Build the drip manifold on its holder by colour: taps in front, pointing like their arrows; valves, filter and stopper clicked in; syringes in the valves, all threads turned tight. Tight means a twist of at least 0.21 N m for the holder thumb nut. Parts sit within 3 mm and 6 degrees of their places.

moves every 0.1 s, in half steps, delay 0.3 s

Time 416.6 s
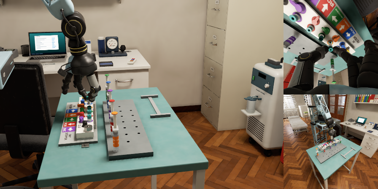C520 R445595513507598518424494564010t500482676i530608670m500515678r470609669e379432476

R501512502501500502500
R501514502
R503514503
R503512503
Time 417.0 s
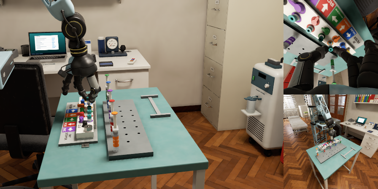C520 R445596513507598518424494564010t500482676i530608670m500515678r470609669e380432476

R503508501
R500506500
hold
hold
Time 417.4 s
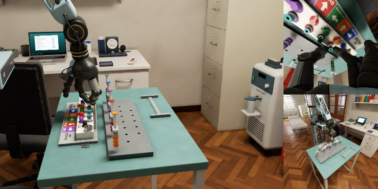C520 R445599513506598518424493564010t500482676i530608670m500515678r470609669e383434475

hold
R500506500t500511496i500502499m500484494r500507495
R500512500t500521490i500500499m500469484r500506496
R500516500t500531483i500497502m500455471r500503498
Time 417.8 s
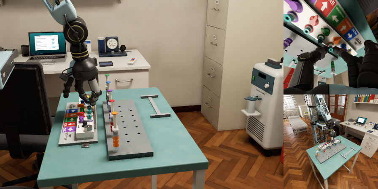C520 R445600513506598518424493564010t500482676i530608670m500515678r470609669e384434475

R499518498i500494504m500454470r500498502
R499518498i500492505r500495503
R500520500m500454471r500496503
R500520500r500495503
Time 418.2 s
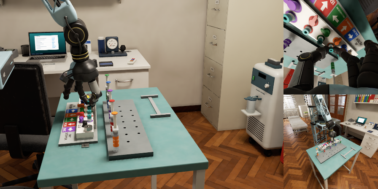C520 R445601513506598518424493564007t500485674i530607670m500515677r470614666e385435475

R500524500i500497501m500454471r500494503
Ri500497501r500497502
R498524501i500497501r500496502
Ri500497501r500495503
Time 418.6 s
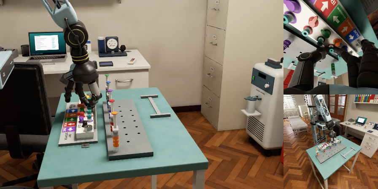C520 R445603513507598518424494564006t500486673i530600674m500515677r470608670e387436475

Rt500527486r500497502
R498520501i500498501r500497501
R498506501
R498492501t500521490m500463480r500500499
R498490501t500508497m500487495r500502499
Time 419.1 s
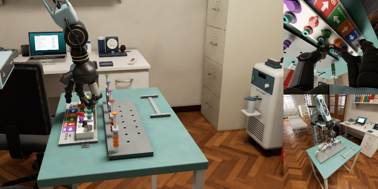C520 R445603513507598517424494564006t500486673i530595676m500516677r470602674e387436475

Rt500501499i500501500m500501500r500502500
Rt500501499
Rt500501499
Rt500500498m500500499
